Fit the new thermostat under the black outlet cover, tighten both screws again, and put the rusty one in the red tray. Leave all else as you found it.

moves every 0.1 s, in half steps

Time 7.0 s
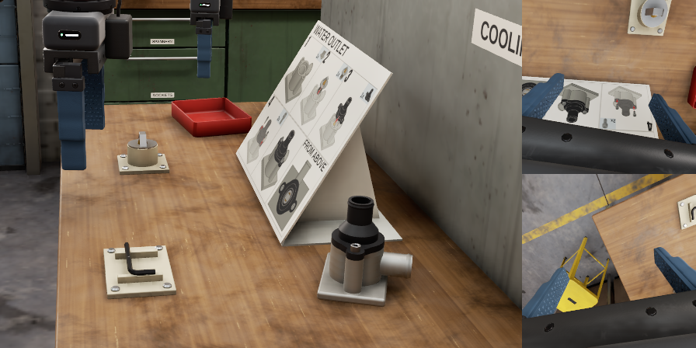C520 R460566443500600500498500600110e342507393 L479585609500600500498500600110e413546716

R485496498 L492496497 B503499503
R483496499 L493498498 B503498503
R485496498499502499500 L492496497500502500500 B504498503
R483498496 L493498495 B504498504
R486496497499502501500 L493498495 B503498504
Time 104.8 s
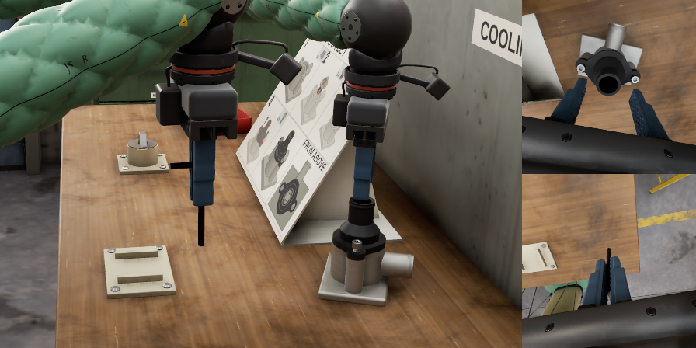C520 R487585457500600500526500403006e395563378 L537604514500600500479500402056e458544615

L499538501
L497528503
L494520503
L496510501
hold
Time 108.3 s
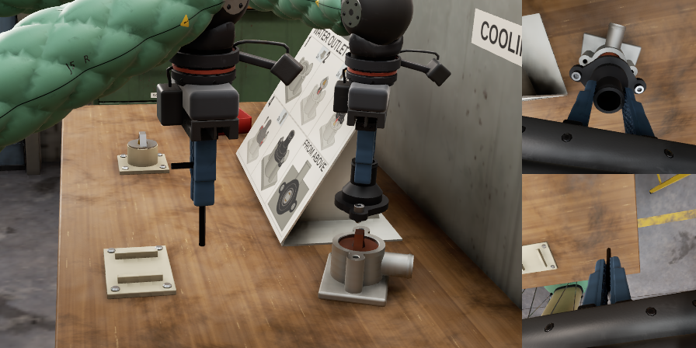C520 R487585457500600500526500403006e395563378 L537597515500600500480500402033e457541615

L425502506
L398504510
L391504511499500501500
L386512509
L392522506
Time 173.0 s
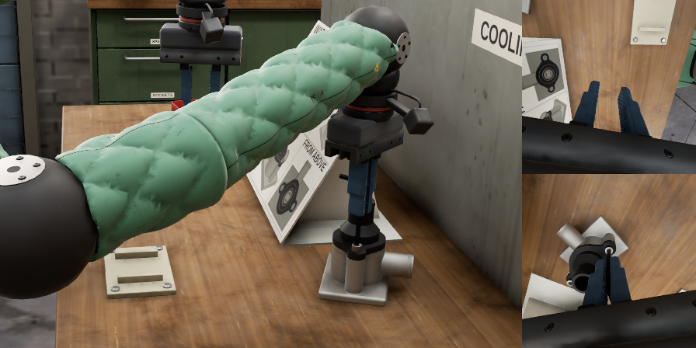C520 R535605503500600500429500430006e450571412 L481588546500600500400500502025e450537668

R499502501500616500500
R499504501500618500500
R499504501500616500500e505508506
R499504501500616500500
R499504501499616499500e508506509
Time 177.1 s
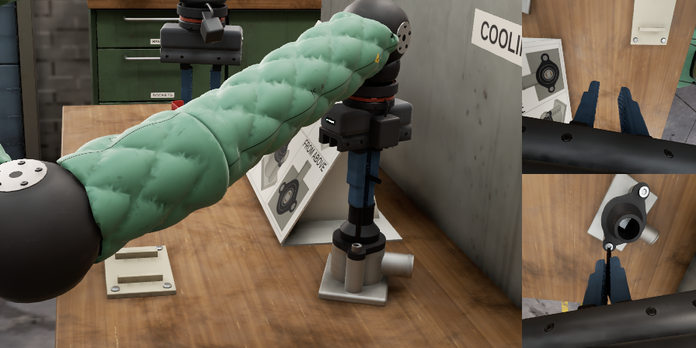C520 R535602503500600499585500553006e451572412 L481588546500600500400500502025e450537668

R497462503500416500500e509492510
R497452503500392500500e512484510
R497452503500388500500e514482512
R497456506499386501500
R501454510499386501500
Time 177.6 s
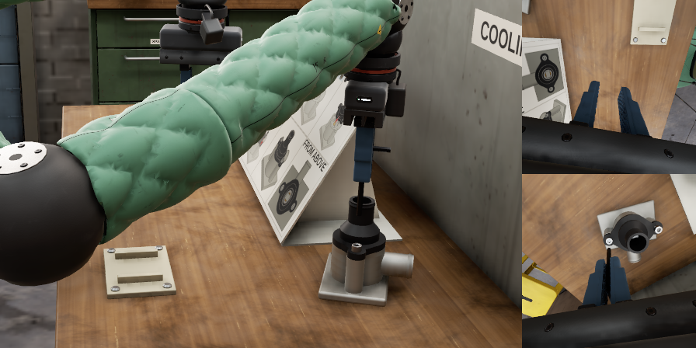C520 R535592503500600500511500599006e452568413 L481589546500600500400500502025e450538668

R500468521500386500500
R503480530500388500500e523496525
R504490540500386500500
R505494544499384499500
R505498544499388499500
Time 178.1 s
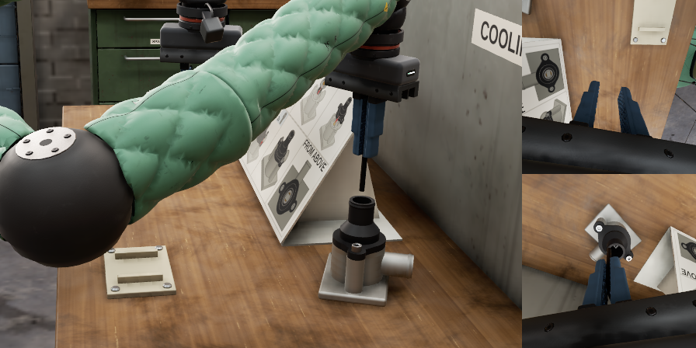C520 R537588511500600500420500560006e457567419 L481589546500600500400500502025e450537668

R506496546499386499500e531500537
R505496547500386500500
R505496547500384500500
R504500540499388499500
R503508536499386499500e521508532
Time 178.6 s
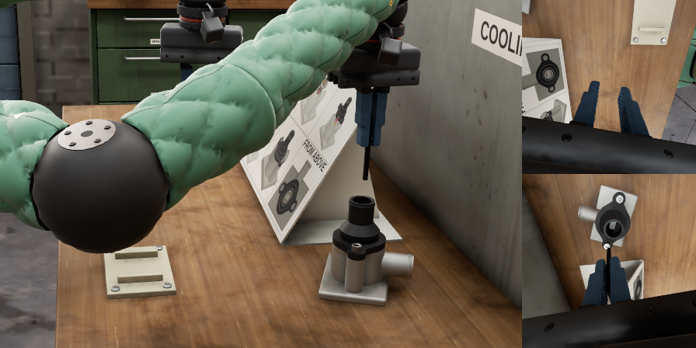C520 R539589523500600500408500461006e464567427 L481588546500600500400500502025e450538668

R502520523500386500500e515508519
R499528514500384500500e508510512
R498540504500386500500
R498534504500390500500
R496536501499404499500
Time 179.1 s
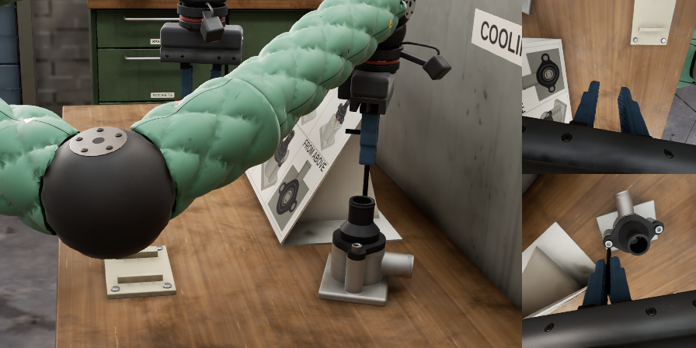C520 R540597526500600500485500401006e464570428 L481588546500600500400500502025e450537668

R496526501499424499500
R497512500500456500500
R499500501
R497496503
R497496503500500500500
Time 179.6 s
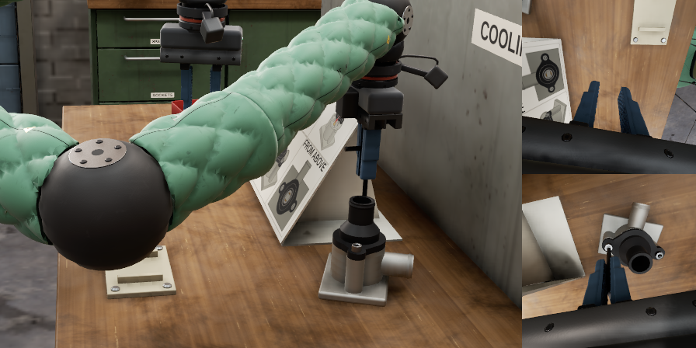C520 R539601526500600500521500402006e464572428 L481588546500600500400500502025e450537668

hold
R497502503
R497508503e507504510
R497512503e505506509
R499512501e505508509
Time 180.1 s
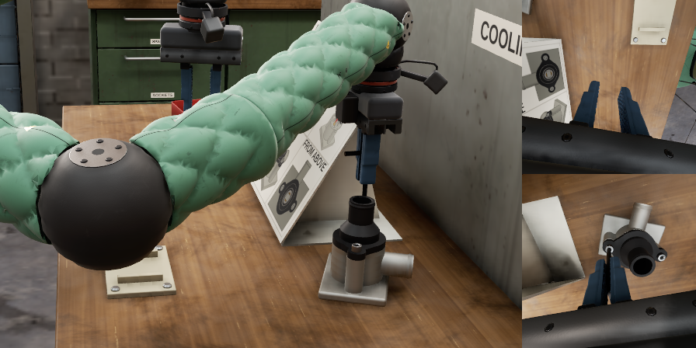C520 R539603526500600500522500402006e464572427 L481588546500600500400500502025e450537668

R496508501e505510509
Re507510510
hold
hold
R497502500
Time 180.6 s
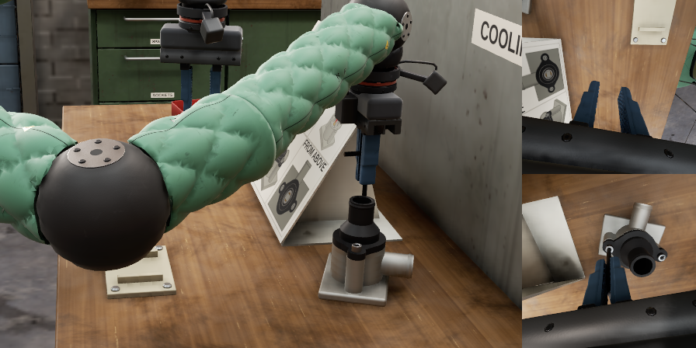C520 R539603526501600500522500402006e464572427 L481589546500600500400500502025e450537668

R497496500
hold
hold
R496502501
R496506501
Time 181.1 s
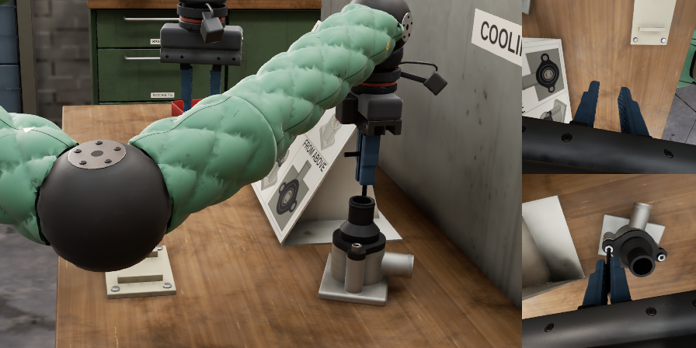C520 R539604526500600500522500402006e464572427 L481588546500600500400500502025e450537668

R496506501
hold
hold
R497498503499522501500
R497498503500550500500
R497500503500580500500e508506512
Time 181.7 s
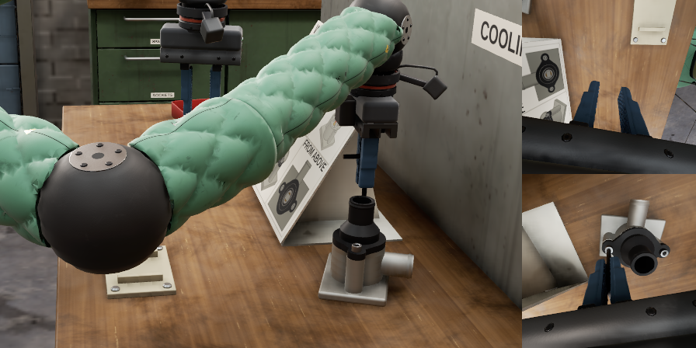C520 R539604526500600500506500400006e464573427 L481588546500600500400500502025e450537668

R497500503500602500500
R499500501500614500500
R499500501500614500500e507508510
R499500501500618500500
R499500501500616500500
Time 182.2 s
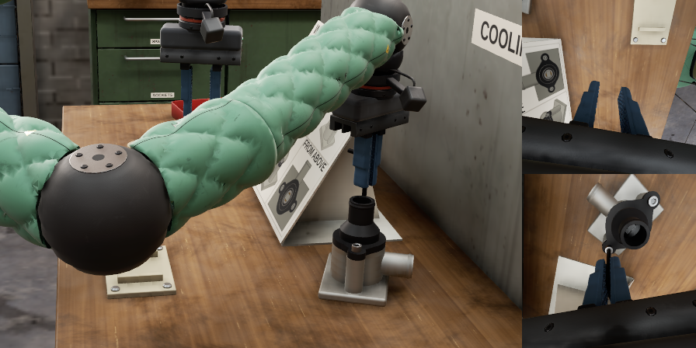C520 R539604526500600500420500441006e464573428 L481588546500600500400500502025e450537668

R499500501500616500500e507510510
R499500501500616500500
R497500500500616500500e507508510
R497500500500618500500
R497500500500616500500e507508510
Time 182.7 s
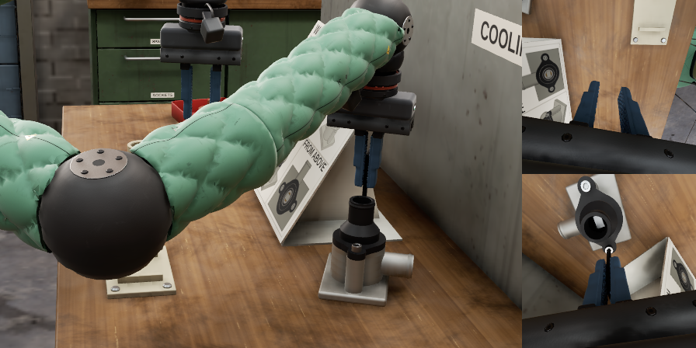C520 R540604526500600500408500539006e464575428 L481588546500600500400500502025e450537668

R497500503500616500500
R496500501500614500500
R497500500500616500500e508508512
R497500500500618500500
R497498500500616500500
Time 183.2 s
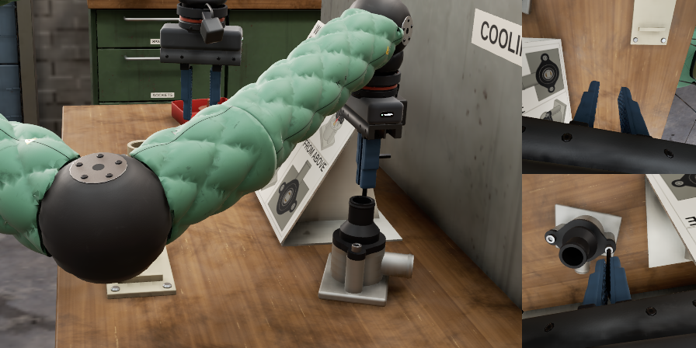C520 R540605526501600500489500599006e464576428 L481589546500600500400500502025e450537668

R496498501500614500500e507508510
R496500501501616501500
R496500501500614500500
R496500501500612500500e505508509
R497498503500592500500
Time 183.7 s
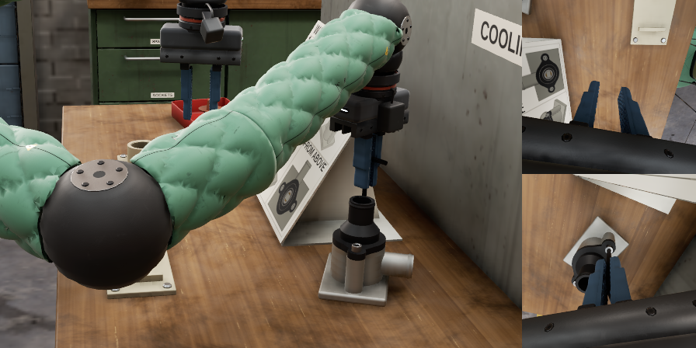C520 R540605526501600500579500561006e464577428 L481588546500600500400500502025e450537668

R497498503501564501500
R497490503500534500500
R496484501500506500500
R496480501500458500500
R497484503500414500500
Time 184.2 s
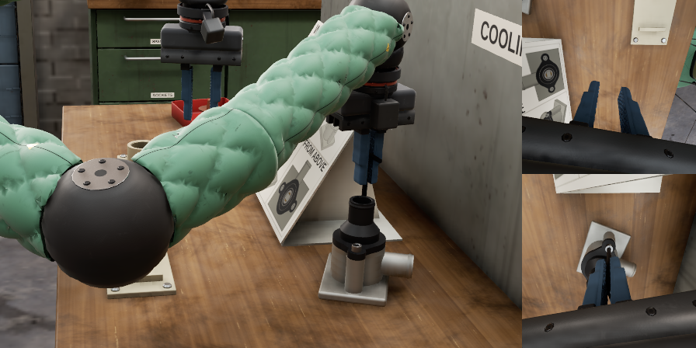C520 R539603526500600500589500546006e464576428 L481588546500600500400500502025e450537668

R499488501500392500500e505492506
R499490501500388500500
R499492501500390500500
R497496503499390501500
R499498501499388501500e507502510
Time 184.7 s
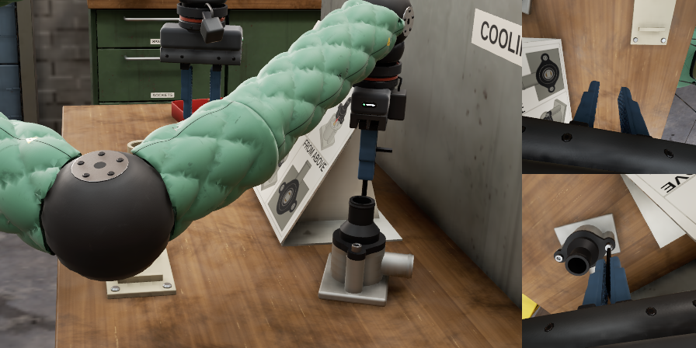C520 R540602526500600500510500599006e464575428 L481588546500600500400500502025e450537668

R497496503500390500500
R497496503500390500500
R496496501500392500500e504498504
R499496501500392500500
R499494501499390499500
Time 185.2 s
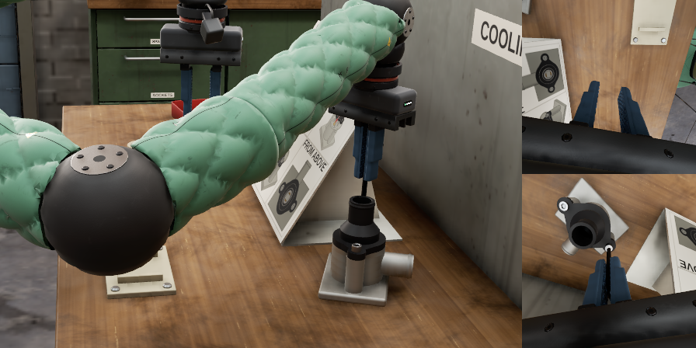C520 R540602526500600500421500562006e464573428 L481589546500600500400500502025e450538668

R497496503499390499500
R496496501500388500500e505502509
R496496501500390500500
R496496501500392500500
R496498501500392500500e504498504
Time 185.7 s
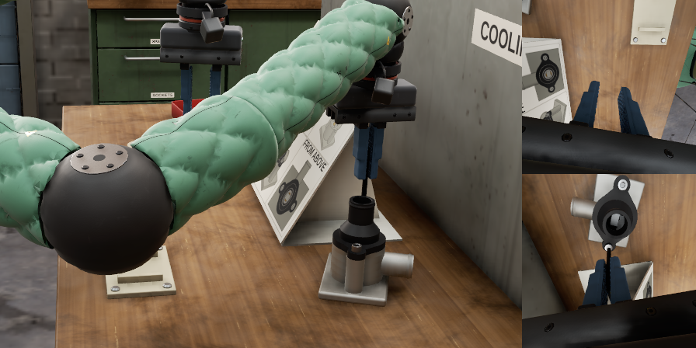C520 R539602526500600500406500466006e464573428 L481589546500600500400500502025e450537668

R499496501500390500500
R499494501500390500500
R497494503500392500500
R497496503499408499500
R497496503499432499500e505502509
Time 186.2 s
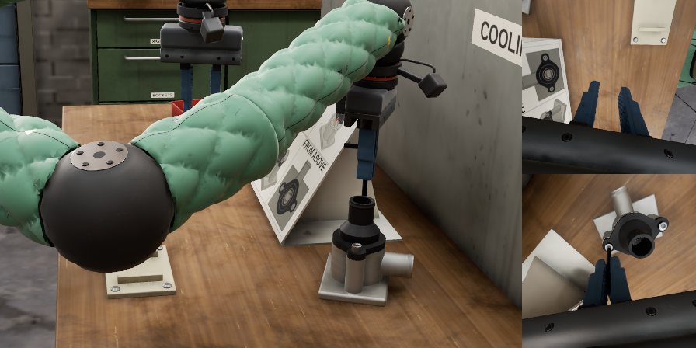C520 R539602526500600500472500404006e464573428 L481588546500600500400500502025e450538668

R497496500500460500500
R497496500
hold
hold
R497500503
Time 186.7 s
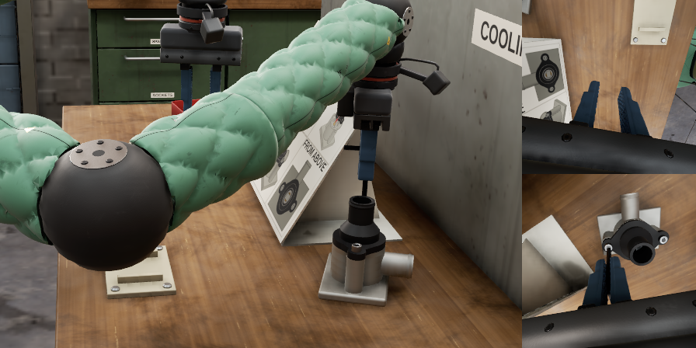C520 R539602526500600500490500401006e464572428 L481589546500600500400500502025e450537668

R497508503
R497512503
R499512501
hold
hold
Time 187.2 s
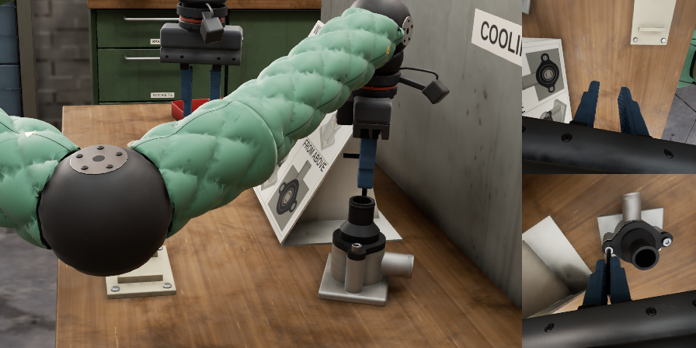C520 R539605526500600500489500401006e464573428 L481588546500600500400500502025e450537668

R497498503
hold
R497498503500502500500
R497498503501522499500
R497498503501548499500
R497498503500578500500e505506509
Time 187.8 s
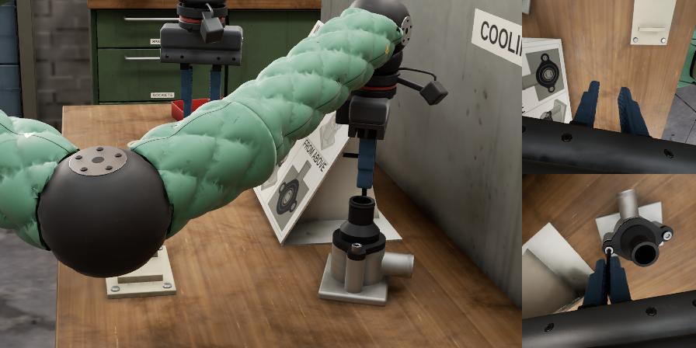C520 R539605526500600500473500404006e464574428 L481588546500600500400500502025e450537668

R497498503500600500500
R497498503500610500500e507508510
R499498501501610499500
R499498501500610500500e507510510
R499498501500612500500
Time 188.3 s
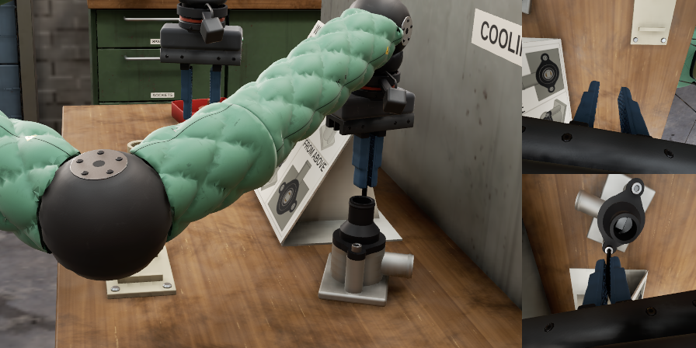C520 R540605526500600500405500468006e464575428 L481588546500600500400500502025e450537668

R499498501500612500500e507508510
R499498501501612499500
R499498501501614499500e505508509
R499498501500610500500
R499498501500612500500e507508510
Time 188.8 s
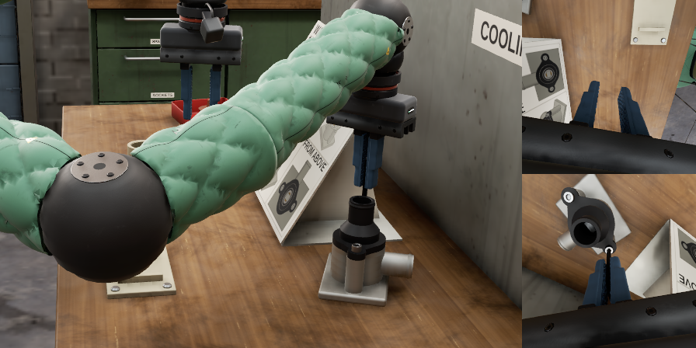C520 R540605526500600500423500564006e464575428 L481588546500600500400500502025e450537668

R499498501500610500500
R499498501501614499500
R497498500501614499500e505510509
R497498500501614499500
R496498501500612500500e505508509
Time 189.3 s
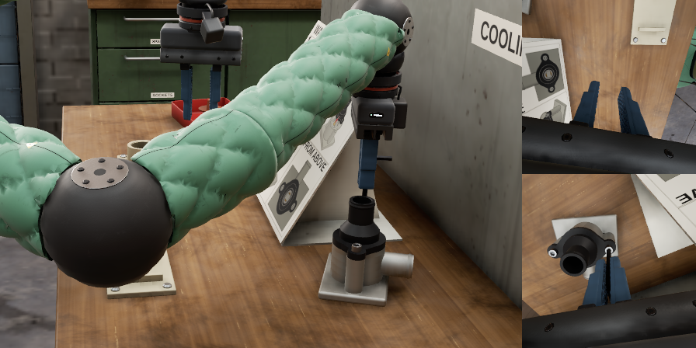C520 R540605526500600500514500599006e464577428 L481588546500600500400500502025e450537668

R497498503500610500500
R497498503500612500500e505508509
R496498501501606499500
R496498501501586499500
R497496503500560500500
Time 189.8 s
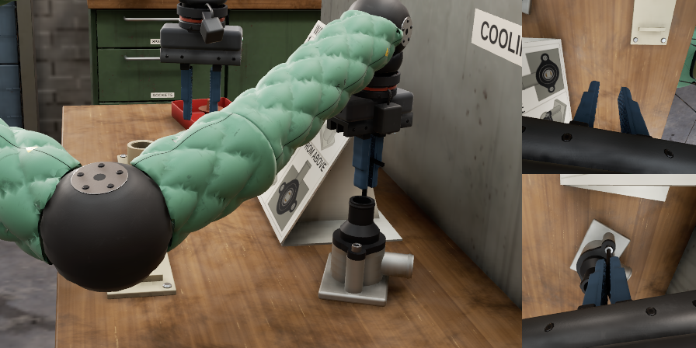C520 R540605526501600500588499547006e464578428 L481588546500600500400500502025e450537668

R497490503500530500500
R497482503500500500500
R499478501503452500500e505492506
R497484503500412500500e505492506
R497490500500394500500e504494504
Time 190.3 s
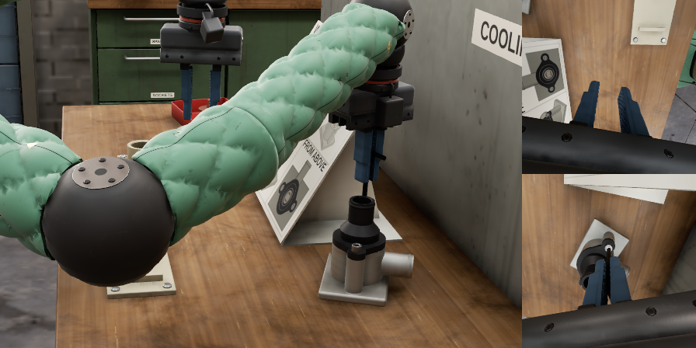C520 R540602526500600500578500563006e464576429 L481588546500600500400500502025e450537668

R499492501500390500500
R499492501500390500500
R497496503499388499500
R497496503499388499500
R497496503500388500500e507500510
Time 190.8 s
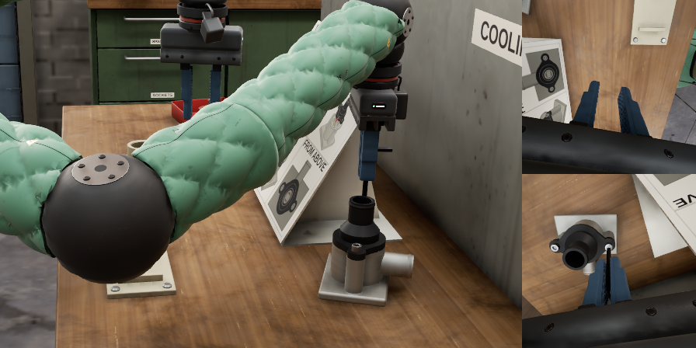C520 R540602526500600500489500599006e464576428 L481588546500600500400500502025e450537668

R497496503499388501500
R497496500500390500500
R496498501500390500500e504498504
R499496501499388499500
R497494503499390499500
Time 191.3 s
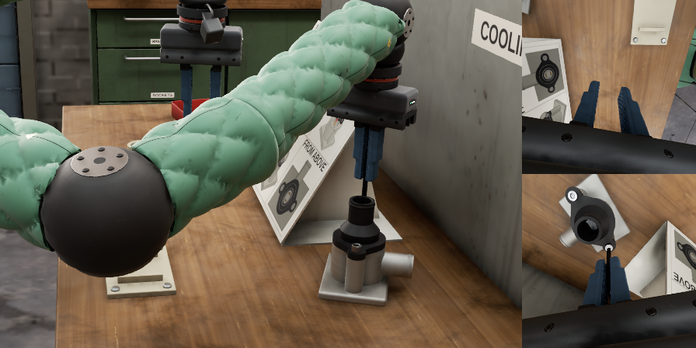C520 R540602526500600500410500544006e464574428 L481589546500600500400500502025e450538668

R497494503500388500500
R496496501500388500500e505502509
R496496501500390500500
R496496501500390500500
R497498503500388500500e504498504
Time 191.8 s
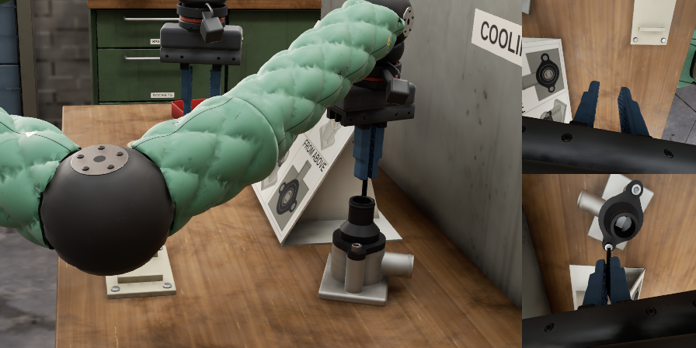C520 R539602526500600500415500447006e464574428 L481589546500600500400500502025e450537668

R499496501499390499500
R499494501499394499500
R497496503500410500500
R496496501500434500500
R497496500500464500500
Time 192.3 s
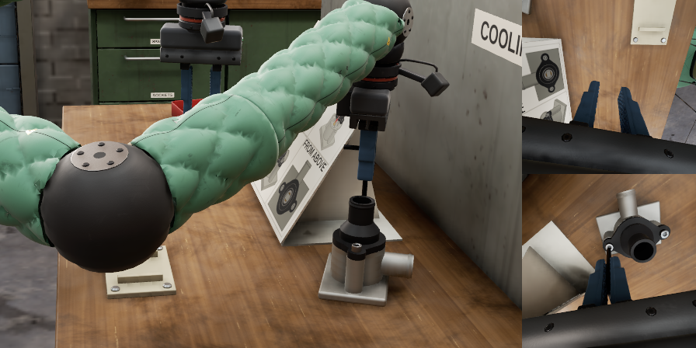C520 R539602526500600500484500401006e464573428 L481588546500600500400500502025e450537668

hold
hold
R497498503
R497502503
R497508503
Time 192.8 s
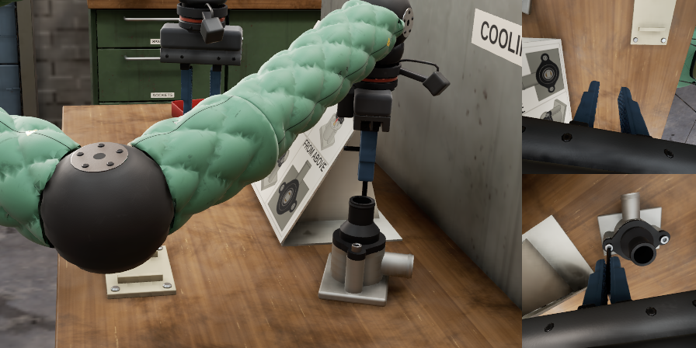C520 R539602526500600500490500401006e464573428 L481588546500600500400500502025e450537668

R497512500
R497512500
hold
R497498503
R497498503
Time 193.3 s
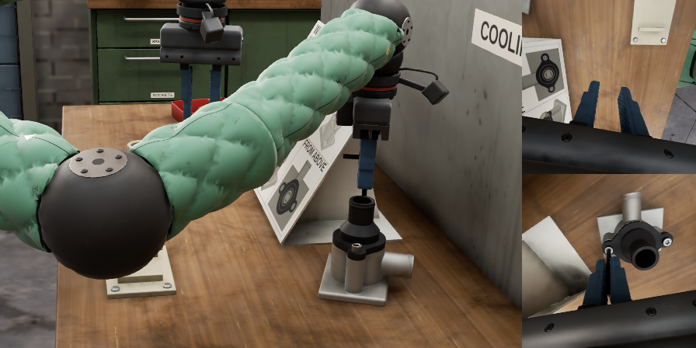C520 R539605526500600500489500401006e464574428 L481588546500600500400500502025e450537668

hold
R497498503500502500500
R497498503501522499500
R497498503501548499500e505504509
R497498503500578500500
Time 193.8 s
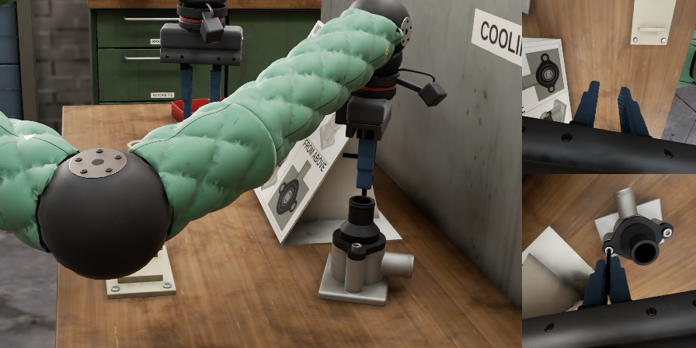C520 R539605526500600500467500406006e464574428 L481588546500600500400500502025e450537668

R497498503500600500500
R497498503500612500500e507508510
R499498501503614500500
R499498501503612500500
R497498503500610500500e507510510
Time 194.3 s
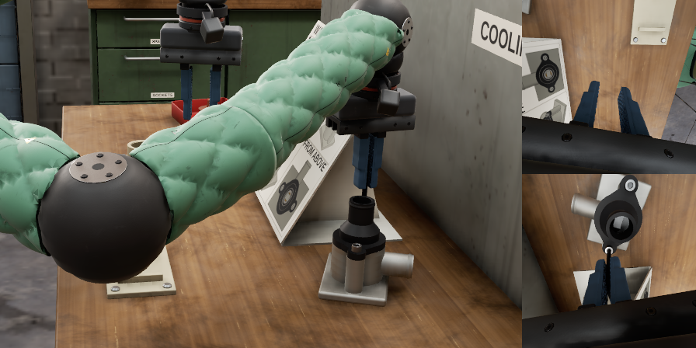C520 R540605526500600500403500477006e464575428 L481588546500600500400500502025e450537668

R497498503500612500500
R499498501500612500500
R499498501500612500500e507510510
R499498501500614500500
R499498501501614499500e505508509
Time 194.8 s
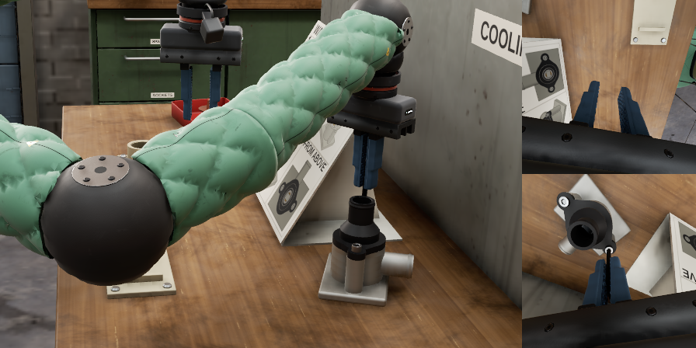C520 R540605526500600500430500571006e464576428 L481588546500600500400500502025e450537668

R499498501501612499500
R499498501501612499500e505510509
R499498501500612500500
R499498501500614500500e505508509
R496498501501612499500
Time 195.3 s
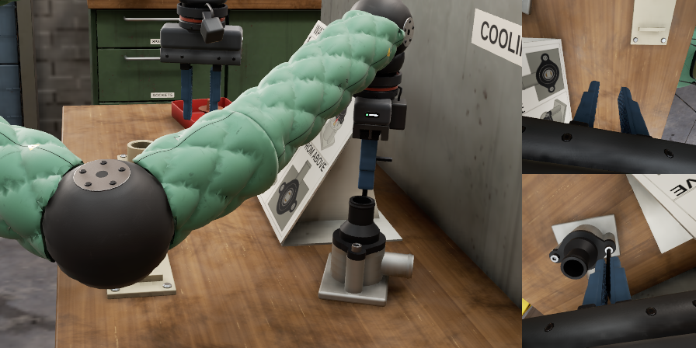C520 R540605526500600499524501597006e464577429 L481588546500600500400500502025e450537668

R496498501501610499500
R496498501501612499500e504510507
R497498503500610500500
R497498503501586501500
R497496503501558501500
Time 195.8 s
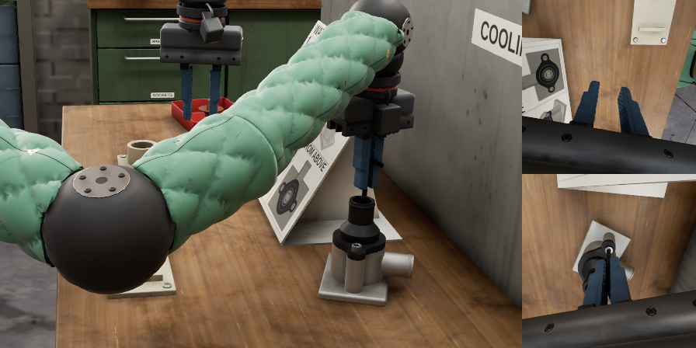C520 R540605526500600500591500542006e464578429 L481588546500600500400500502025e450537668

R497490503501530499500
R496482501501500499500
R497478503501454499500e505492506
R497482503500412500500e505492506
R499488501500390500500e505492506
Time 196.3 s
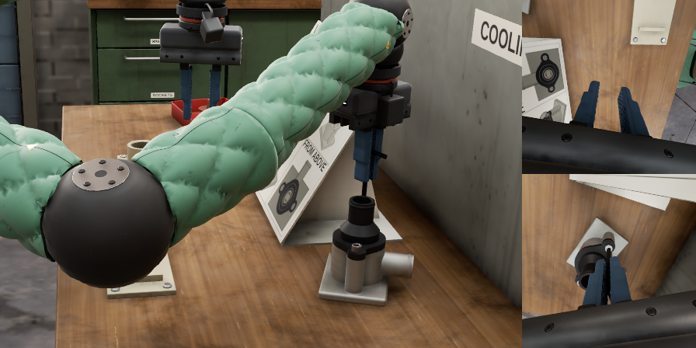C520 R539602526500600500571500571006e464577429 L481588546500600500400500502025e450537668

R499494501500390500500
R499494501500390500500
R497496503499392499500
R499496501499392499500
R497496500499390499500e507500510
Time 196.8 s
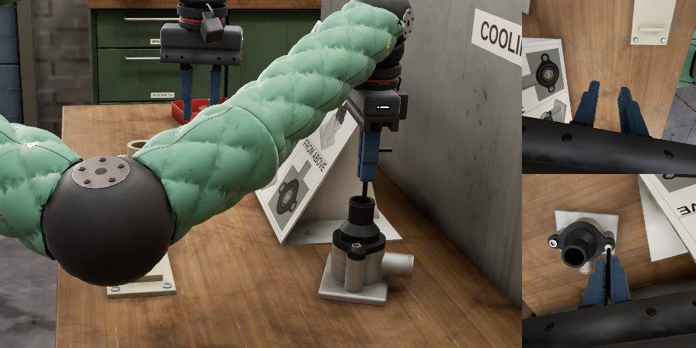C520 R540602526500600500479500598006e464576429 L481588546500600500400500502025e450537668

R496496501500388500500
R497496503500388500500e505494506
R497496503500388500500
R499494501499388499500
R497494503499390499500
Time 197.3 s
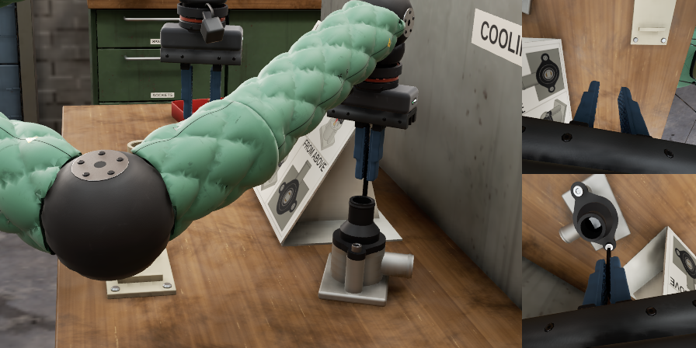C520 R540602526500600500406500533006e464575428 L481588546500600500400500502025e450538668

R496496501499388499500e507502510
R496496501500390500500
R496496501500388500500e505500509
R497498503500390500500
R499496501499390499500
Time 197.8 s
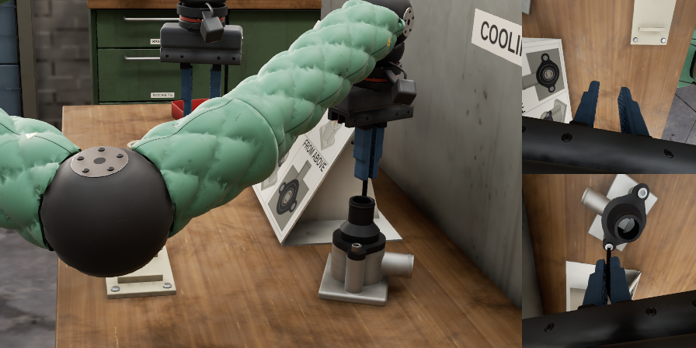C520 R540602526500600500421500438006e464574428 L481588546500600500400500502025e450537668

R496498501499390499500e504498504
R496496501500394500500
R496494501500410500500
R499494501500434500500
R499496501500464500500
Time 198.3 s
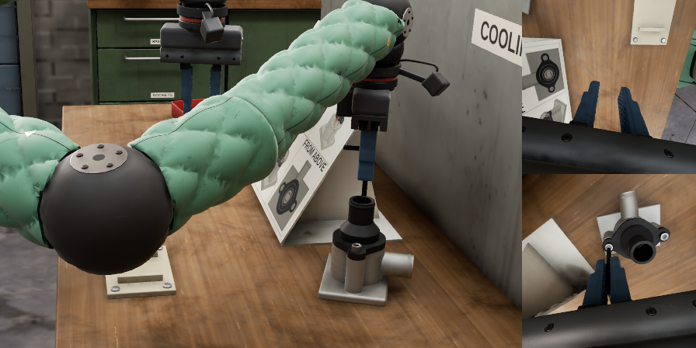C520 R539602526500600500488500401006e464573428 L481588546500600500400500502025e450537668

hold
hold
R497498503
R496502501
R497508500
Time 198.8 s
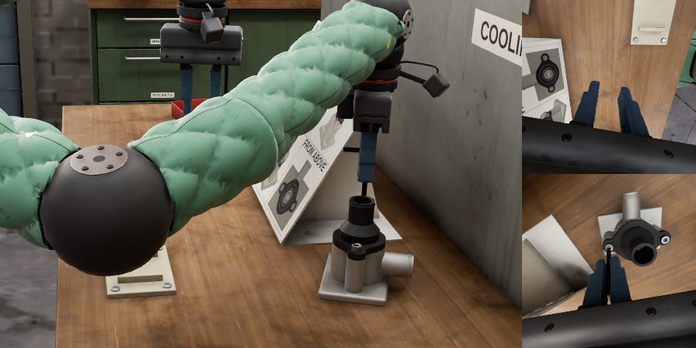C520 R539603526500600500489500401006e464573428 L481588546500600500400500502025e450537668

R499512501
R497512503
R497506503499498499500
hold
R497498503500500500500
